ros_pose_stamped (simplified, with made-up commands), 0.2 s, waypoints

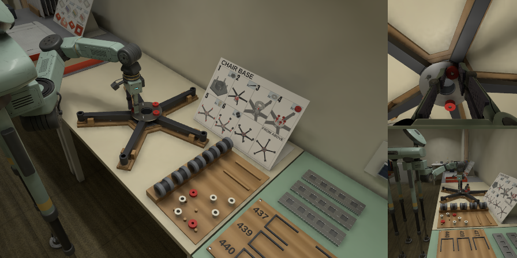R 575 -29 80, 0 0 -100, 26 97 0, 26. Base. Camera 40 -884 828, 55 51 -66, 71 -70 6
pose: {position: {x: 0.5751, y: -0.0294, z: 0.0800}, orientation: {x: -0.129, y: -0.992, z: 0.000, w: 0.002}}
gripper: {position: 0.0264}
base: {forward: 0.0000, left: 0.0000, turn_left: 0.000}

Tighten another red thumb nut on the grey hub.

pose: {position: {x: 0.5751, y: -0.0293, z: 0.0811}, orientation: {x: -0.357, y: -0.934, z: -0.001, w: 0.002}}
gripper: {position: 0.0001}
base: {forward: 0.0000, left: 0.0001, turn_left: 0.000}
